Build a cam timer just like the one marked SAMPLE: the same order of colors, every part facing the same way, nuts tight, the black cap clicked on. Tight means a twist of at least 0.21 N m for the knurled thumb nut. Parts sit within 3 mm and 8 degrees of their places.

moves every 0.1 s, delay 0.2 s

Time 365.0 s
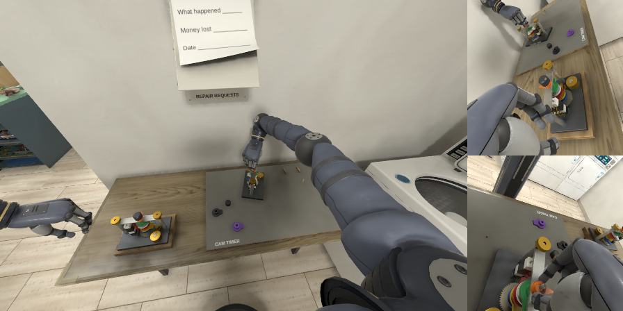C541 R522634385499600497456497410008t515530624i516560626m507545563r490543556l478542550e553569339 L383619307506600503415507448018t515470624i524437626m506437625r490460566l479461560e360564218

Rt500497500
Rt500497500
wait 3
R500496500
R500491500
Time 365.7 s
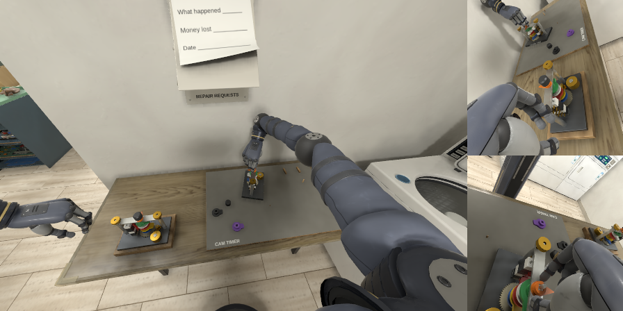C541 R522634385499600497456497410013t515526624i515564626m507545562r490543556l478542550e553569339 L383619307506600503415507448018t515470624i524437626m506437625r490460566l479461560e360564218

R500485500t500501500i500502500m500499504r500498504l500499503
R500480500t500502500r500499503
R501485499m500499508r500498507l501498506
R501494499l501499503
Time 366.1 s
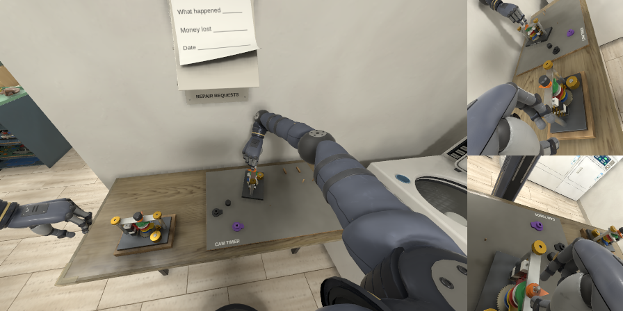C541 R522629385499600497456497410013t515526624i515565626m507544565r490542558l478541552e555567339 L383619307506600503415507448018t515470624i524437626m506437625r490460566l479461560e360564218

R500499500r500500504
Rm500500502r500500502l500500502
Rm500500502r500500502
Rm500500502
